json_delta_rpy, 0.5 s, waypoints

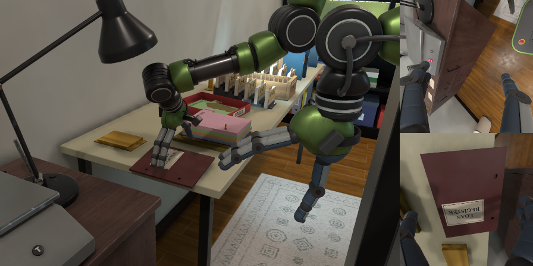R 431 -210 850, -2 -5 -100, 37 93 -6, 126, tips 0 -94 133, 12 93 134, -12 93 134. L 233 219 1014, 59 -1 -81, -81 0 -59, 126, tips 0 75 145, 12 -74 147, -12 -74 147. Base. Camera 306 674 1286, 6 -92 -39, -100 -8 3

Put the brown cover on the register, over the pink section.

{"right": {"position": {"x": 1.6, "y": -0.4, "z": -36.2}, "thumb": {"thumb_x": 0.0, "thumb_y": 2.3, "thumb_z": 1.5}, "index": {"index_x": 0.0, "index_y": -2.4, "index_z": 1.6}, "middle": {"middle_x": 0.0, "middle_y": -2.0, "middle_z": 1.4}}, "base": {"forward": -0.2, "left": 0.0, "turn_left": 0.0}}
